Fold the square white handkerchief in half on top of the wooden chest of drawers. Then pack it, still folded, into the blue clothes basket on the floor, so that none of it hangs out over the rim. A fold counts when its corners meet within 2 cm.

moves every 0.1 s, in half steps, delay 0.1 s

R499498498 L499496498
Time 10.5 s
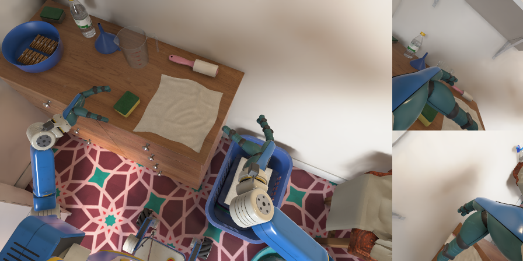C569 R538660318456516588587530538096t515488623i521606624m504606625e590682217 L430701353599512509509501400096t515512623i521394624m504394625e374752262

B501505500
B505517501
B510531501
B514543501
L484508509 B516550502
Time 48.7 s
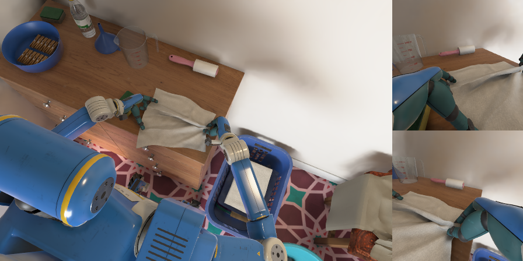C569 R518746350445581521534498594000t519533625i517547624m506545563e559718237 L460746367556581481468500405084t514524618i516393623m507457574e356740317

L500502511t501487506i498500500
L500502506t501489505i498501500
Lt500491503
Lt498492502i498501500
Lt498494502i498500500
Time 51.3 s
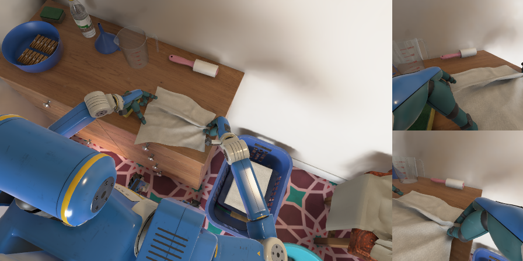C569 R518746350445581521534498594000t519533625i517547624m506545563e559718237 L459742369555581482469500405072t514512623i515395624m507457574e356738321

hold
Lt500497501i500501500
L499498498t500493501i500505501
L498498494i500506501
L496500491
L496502491t500490502i500509501m500500499
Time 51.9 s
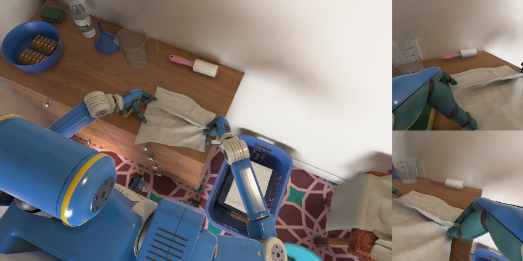C569 R518746350445581521534498594000t519533625i517547624m506545563e559718237 L460742369555581482469500405064t515507624i515401626m507457574e356738321

L497506493t500499500i500497498m499500500
L498508496t500488502i500504501m500500499
L499512498t501478501i501512501m500500497
L500514500t501470499i501522500
L500514500t500511498i500489497m500500501
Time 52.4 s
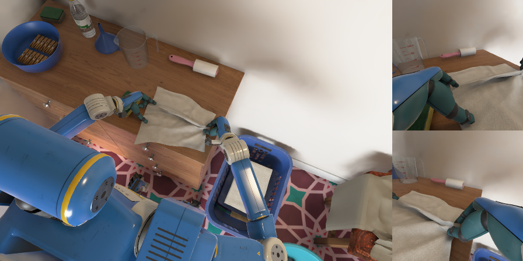C569 R518746350445581521534498594000t519533625i517547624m506545563e559718237 L459744367555581482469500405044t515494626i516413628m506457573e355739319

L500512500
L499512498t498530497i499472495
Ri508464475 Lt497520496i499480494
Lt496513497i498485494
Lt497499500i498491497
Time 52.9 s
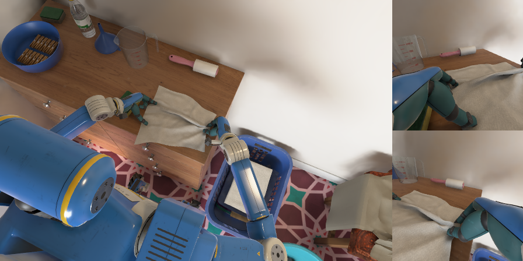C569 R518746350445581521534498594000t519533625i517547624m506545563e559718237 L459746367556581482468501405061t517506624i516405627m506457574e355739318

Lt498485503i499506502m500500499
Lt499475503i500518504m500500497
L498504501500500500500t499469502i500526505
L499508498t499459497i501537501m500500497
Lt500459492i502540496m500500497
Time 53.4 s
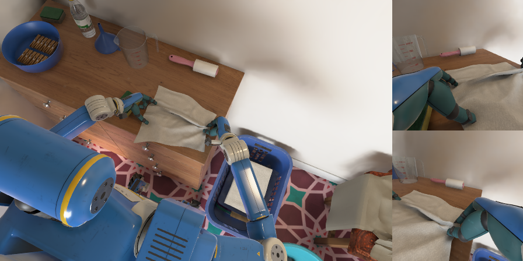C569 R518746350445581521534498594000t519533625i517547624m506545563e559718237 L459745367556581482468501405047t518494626i516409628m506456572e355739318

L498510494t501463487i503540487m500500497
Lt503465484i505542478m500500497
L498506494t502471486i505531480m500500497
L498504494t502473488i505531482m500500497
L496504495m500500497
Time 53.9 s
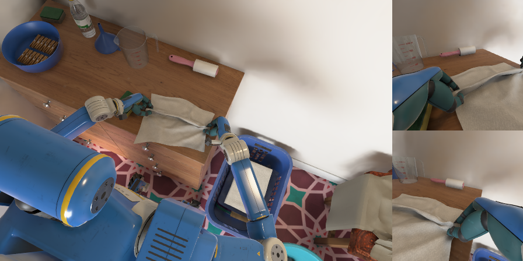C569 R519746350445581521534498594000t519533625i517547624m506545563e559718237 L459746367556581482468501405000t517454618i517442623m506456567e355739317

Lm500500497
L497506497t503476486m500499498
Lt503476486i506535480
L497506497i507536480m500499499
Lt503476486
L498506494
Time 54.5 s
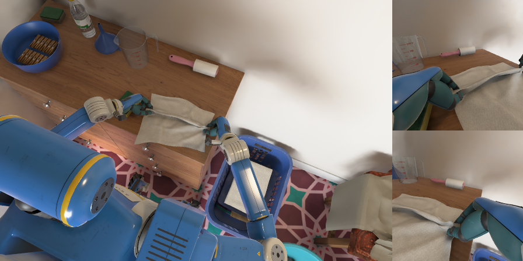C569 R518746350445581521534498594000t519533625i517547624m506545563e559718237 L459745366556581482468501405000t517451619i516439625m506455563e354739317

Lt503475485i507537479
L495506493
hold
hold
L498506494
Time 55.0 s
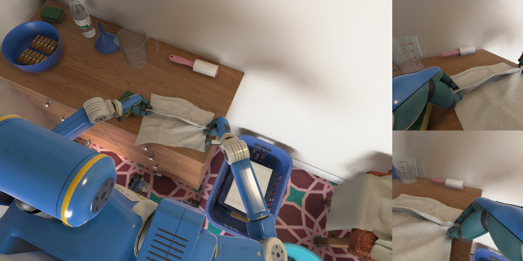C569 R518746350445581521534498594000t519533625i517547624m506545563e559718237 L459745365556581482468501405000t517450619i516439625m506455563e354739316

L497506493
hold
L498508494
L498508494
L497508493
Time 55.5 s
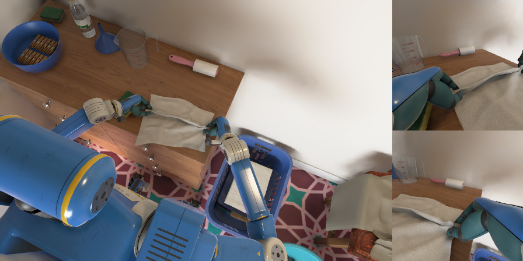C569 R518746350445581521534498594000t519533625i517547624m506545563e559718237 L458745365556581483468502405000t517450619i516439625m506455563e354739316

L497508493
L497508493
L497508493
hold
L497510493
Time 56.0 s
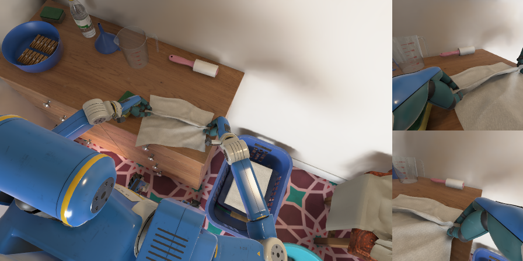C569 R518746350445581521534498594000t519533625i517547624m506545563e559718237 L458745364556581483468502405000t517450619i516439625m506455563e353739315

hold
L497510493
hold
L498508494
L498506494
L498504496
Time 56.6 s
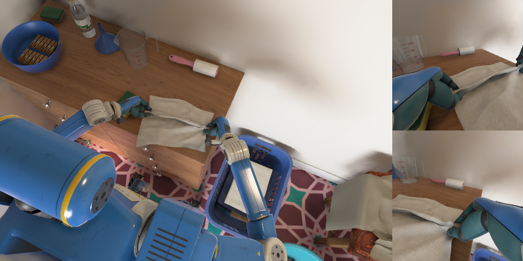C569 R518746350445581521534498594000t519533625i517547624m506545563e559718237 L458745363556581483468502405000t517450619i516439625m506455563e353740314

L498504496
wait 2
L500496500
L500488506
L504484516
L506486524t503480490i506532484
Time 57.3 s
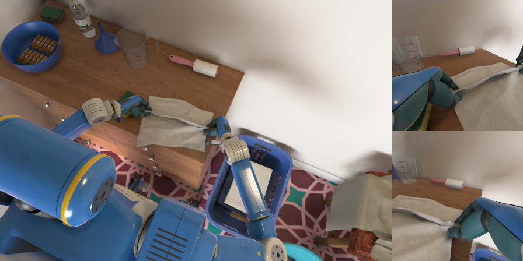C569 R518746350445581521534498594000t519533625i517547624m506545563e559718237 L458744364556581482468501405000t516450619i516439625m506455563e354739315

L506490526t502487494i505526489m500499498
L505494522t501493498i503519493
L504496514t501494498m500500499
Lm500500501
L498498501
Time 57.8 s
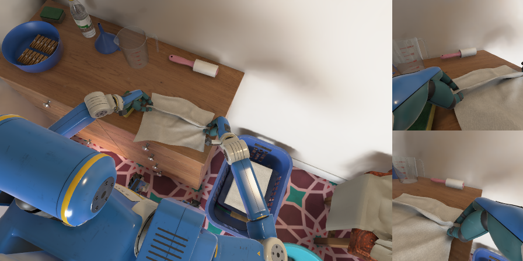C569 R518746350445581521534498594000t519533625i517547624m506545563e559718237 L459743369556581482468500405000t516452620i515439625m506455561e356739320

Lm500500501
hold
Lt497515504i505489500
Li505484502
Li504478503
Li502478501
Li501481499
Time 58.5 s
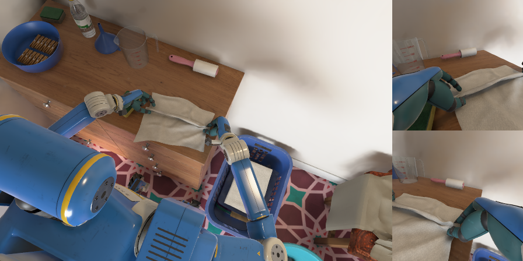C569 R518746350445581521534498594000t519533625i517547624m506545563e559718237 L459743369556581482468500405010t514465624i520425627m507455562e356739320

Li501485499
hold
Li500494500
Li500493499
Li500492498
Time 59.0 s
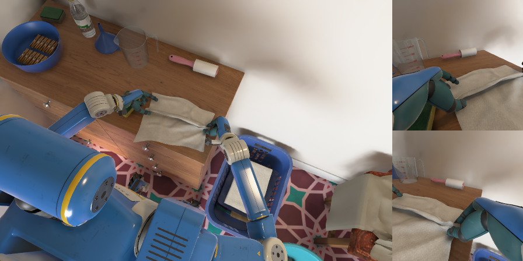C569 R518746350445581521534498594000t519533625i517547624m506545563e559718237 L459743369556581482468500405024t514467625i521403627m507455562e356739320

Li500494498
hold
hold
Lt499506499
Lt498516499
hold
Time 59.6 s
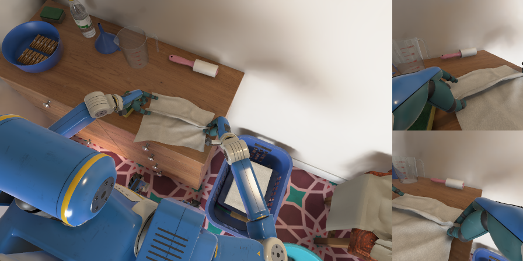C569 R518746350445581521534498594000t519533625i517547624m506545563e559718237 L459743369556581482468500405028t514468624i521396625m507455562e356739320

Lt498511500
hold
hold
hold
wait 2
L496498486498502501500
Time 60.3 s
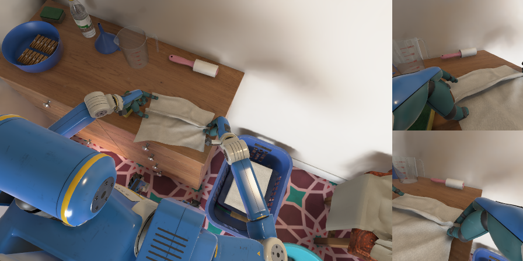C569 R518746350445581521534498594000t519533625i517547624m506545563e559718237 L459743369556581482468500405043t511483624i521396625m507455562e356739320

L495500472496504502500
L492504460494504502500
L492508460493504503500
L492514471
L493520483498502501500
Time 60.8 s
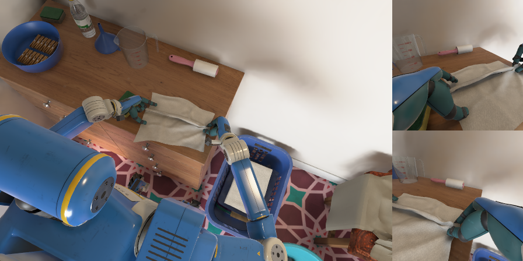C569 R518746350445581521534498594000t519533625i517547624m506545563e559718237 L458744362554581477466496406043t511483624i521396625m507455562e354739318

L497514493
Lt498502500
Lt496505500
Lt495506500
L501510497500500500500
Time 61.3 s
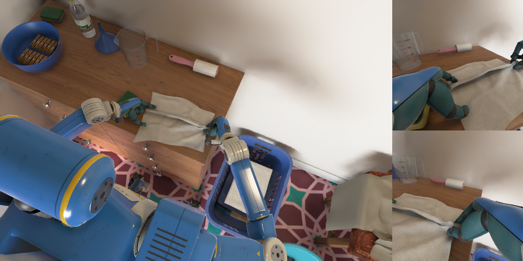C569 R518746350445581521534498594000t519533625i517547624m506545563e559718237 L457745361554581476465496406041t514481624i521396625m507455562e353739316

Lt493506499
hold
Lt491505499
Lt490504499
Lt489502499
Lt489501499
Lt488500499
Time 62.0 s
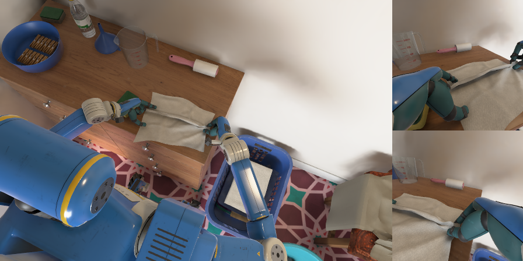C569 R519746350445581521534498594000t519533625i517547624m506545563e559718237 L457745360554581476465495406041t512482622i521396625m507455562e353739316

hold
Lt488499500
hold
hold
L498512501504498500500t489501500
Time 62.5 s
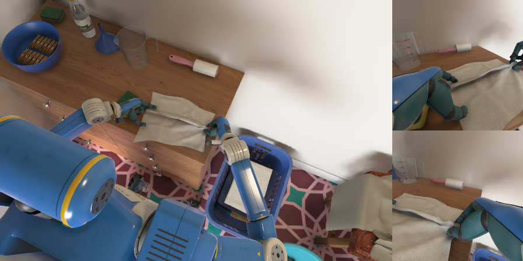C569 R519746350445581521534498594000t519534625i517548624m506545563e559718237 L457745360554581476465495406040t511480623i521396625m507455562e353739316

L498512501506496500500t489502499
L497512499t489503499
Lt489505498
Lt489506498
hold
Lt490505498
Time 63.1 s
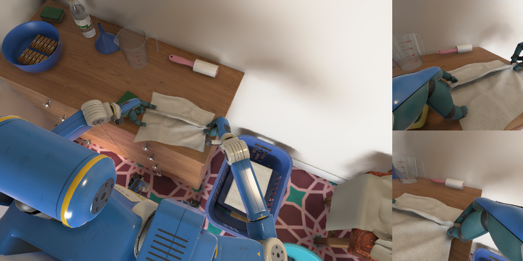C569 R519746350445581521534498594000t519534625i517548624m506545563e559718237 L458745360555581478467497406040t510481623i521396625m507455562e353739315

Lt496506500i501499499
Lt499505501i501509502
Lt497504502
Lt495503502i501504501
L499510498502500499500t492503501
Lt490504500i500496499
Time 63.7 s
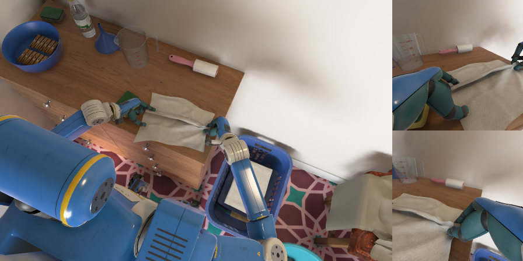C569 R518746350445581521534498594000t519534625i517548624m506545563e559718237 L457745360555581478467497406034t512481624i522408628m507455562e353739315

Lt488505499
Lt487507497
Lt487508497
Lt487506497
Lt488506498
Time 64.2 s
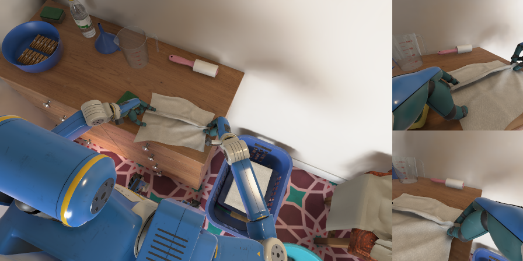C569 R519746350445581521534498594000t519534625i517548624m506545563e559718237 L457745360555581479467498406035t511481623i522408628m507455562e353739314

Lt488507498
Lt487509499
hold
L496512500499500503500t488507500
L496512500497500503500t488506501
Lt488505501
hold
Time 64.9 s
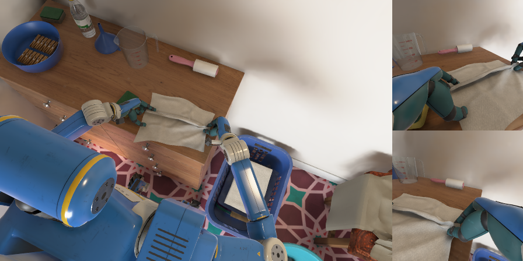C569 R519746350445581521534498594000t519534625i517548624m506545563e559718237 L458745360555581478467496406035t510481623i522408628m507455562e353739315

Lt488507500
Lt488509499
Lt488510498
Li500491498
Li500507501
Li500509501
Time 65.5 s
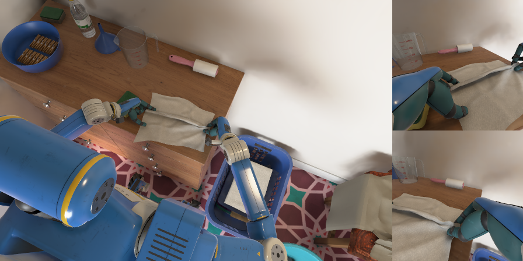C569 R519746350445581521534498594000t519534625i517548624m506545563e559718237 L457745360555581478467496406036t510481624i522406628m507455562e353739315

Li500513502
Li500510501
Li500508500
Li500504500
Li500502500
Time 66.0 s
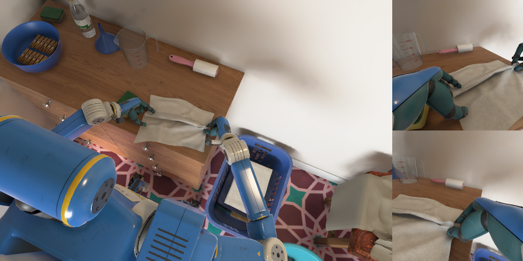C569 R519746350445581521534498594000t519534625i517548624m506545563e559718237 L457745360555581478467496406030t510482624i522420629m507455562e353739315

Li500503499
Li500503499
Li500503499
Li500505499
Li500506498
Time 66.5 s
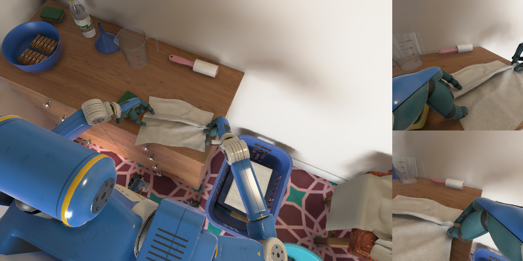C569 R519746350445581521534498594000t519534625i517548624m506545563e559718237 L457745360555581478467496406027t510482624i522425628m507455562e353739315

Li500506498
Li500505498
hold
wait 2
L500512504t505508500i495485500m500502512
L501510513504500500500t506523500i494473500
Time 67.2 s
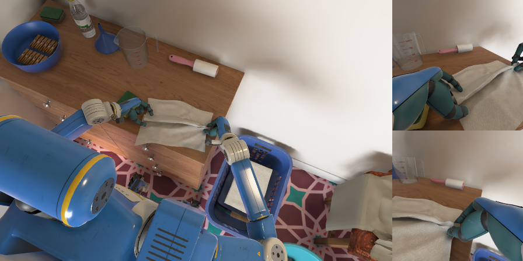C569 R519746350445581521534498594000t519534625i517548624m506545563e559718237 L457745360555581478467496406023t510482624i522433625m507455562e353739315

L502510521506500498500t505535497i495465499
L506508524507498497500t505535494i497474498
L505508528t501515497i497479495
L506504526t499500500i497489495
L504504524502498499500i497492496
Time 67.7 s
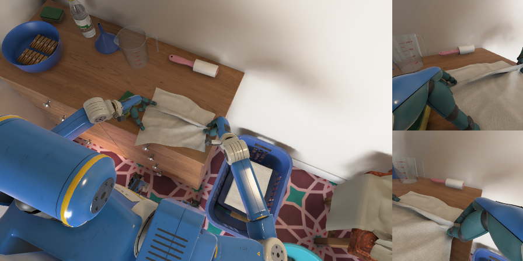C569 R519746350445581521534498594000t519534625i517548624m506545563e559718237 L458746365556581481468500405078t518519621i517395624m506457574e354739316

L502504521t499495502
R497494499 L502504516
R497486497 L501504513t497495502i498496498
R493470494t502543478i508466478
R490460491t500537483i506472483m500500499 Lt496494502i499497499
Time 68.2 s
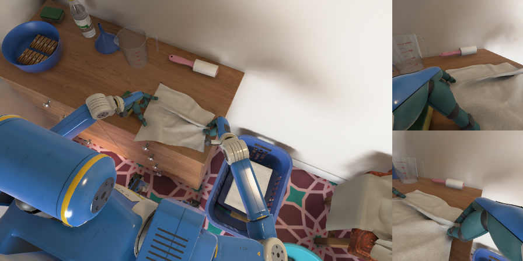C569 R518745350445581521534498594000t519534625i517548624m506545563e559717237 L460746369556581482468501405076t518515622i515392623m506457574e356739319

R485452491t499530488i504479489m500501498 Lt495494502i499498499
R482448494t499527490i504480491m500500499 Lt494494502i499500500
R479448496t498525491i503482492
R479452496t499525491i504481491m500499501 Lt493494502i499502501
R481464497t499528490i504481491 Li499503501
